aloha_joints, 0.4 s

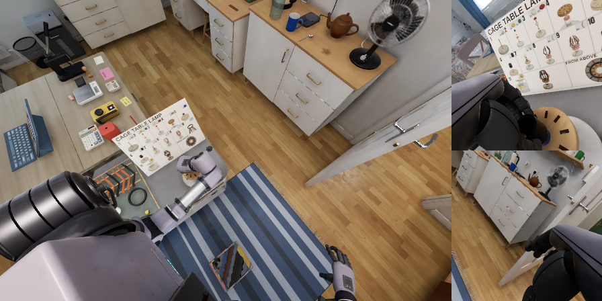R joints -20 30 97 59 -31 -36, 387 -375 157, 21 12 -97, 91 34 23, 96, tips 15 -12 123, 26 106 124, 5 106 125, -16 106 122, -40 102 103. L joints -13 -4 98 -37 -102 113, 262 350 182, -2 -1 -100, 44 -90 0, 29, tips 15 -25 124, 22 -69 125, 5 -68 125, -12 -43 55, -28 -40 51. Torso joints 639. Base. Head 44 67. Camera 202 40 1008, 28 27 -92, 69 -72 0
[-0.232, -0.071, 1.717, -0.644, -1.777, 1.973, 0.30, 0.015, -0.025, 0.124, 0.022, -0.069, 0.125, 0.005, -0.068, 0.125, -0.012, -0.043, 0.055, -0.028, -0.040, 0.051, -0.346, 0.530, 1.692, 1.035, -0.535, -0.629, 1.00, 0.015, -0.012, 0.123, 0.026, 0.106, 0.124, 0.005, 0.106, 0.125, -0.016, 0.106, 0.122, -0.040, 0.102, 0.103, 0.639, 0.000, 0.000, 0.000, 0.768, 1.172]

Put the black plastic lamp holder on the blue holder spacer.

[-0.321, -0.089, 1.773, -0.715, -1.589, 1.789, 0.15, 0.016, -0.037, 0.121, 0.022, -0.064, 0.124, 0.005, -0.061, 0.123, -0.012, -0.042, 0.056, -0.027, -0.040, 0.051, -0.348, 0.529, 1.693, 1.034, -0.535, -0.628, 1.00, 0.015, -0.012, 0.123, 0.026, 0.105, 0.124, 0.005, 0.106, 0.125, -0.016, 0.106, 0.122, -0.040, 0.102, 0.103, 0.639, 0.000, 0.000, 0.000, 0.768, 1.172]
